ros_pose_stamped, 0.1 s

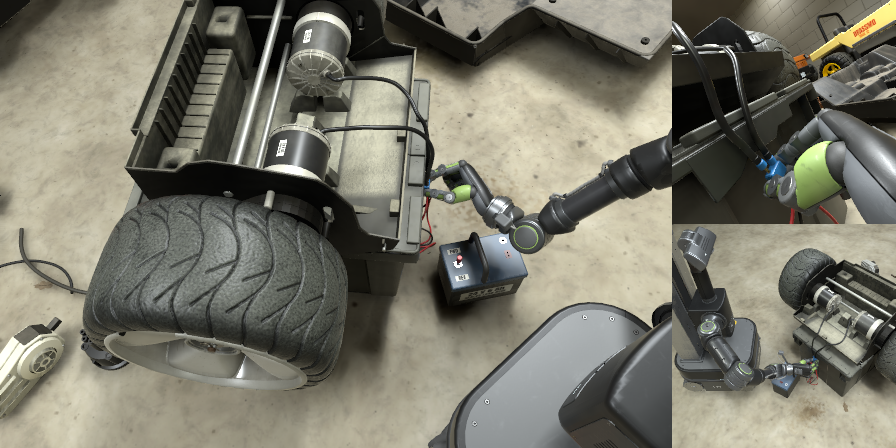R 544 -133 233, 71 67 -23, 71 -67 22, 13, tips 15 29 113, 22 60 112, 5 57 114, -12 48 55, -26 46 51. Camera 172 295 1119, 42 -23 -88, -63 -77 -10
pose: {position: {x: 0.5444, y: -0.1334, z: 0.2330}, orientation: {x: -0.692, y: -0.370, z: -0.598, w: 0.163}}
gripper: {position: 0.0130}
thumb: {thumb_x: 0.0153, thumb_y: 0.0290, thumb_z: 0.1133}
index: {index_x: 0.0221, index_y: 0.0597, index_z: 0.1119}
middle: {middle_x: 0.0053, middle_y: 0.0566, middle_z: 0.1138}
ring: {ring_x: -0.0119, ring_y: 0.0482, ring_z: 0.0548}
little: {little_x: -0.0257, little_y: 0.0458, little_z: 0.0510}

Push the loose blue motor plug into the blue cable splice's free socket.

pose: {position: {x: 0.5431, y: -0.1347, z: 0.2274}, orientation: {x: -0.702, y: -0.346, z: -0.603, w: 0.154}}
gripper: {position: 0.0001}
thumb: {thumb_x: 0.0202, thumb_y: 0.0619, thumb_z: 0.0983}
index: {index_x: 0.0225, index_y: 0.0439, index_z: 0.1062}
middle: {middle_x: 0.0054, middle_y: 0.0432, middle_z: 0.1063}
ring: {ring_x: -0.0119, ring_y: 0.0483, ring_z: 0.0545}
little: {little_x: -0.0255, little_y: 0.0459, little_z: 0.0512}
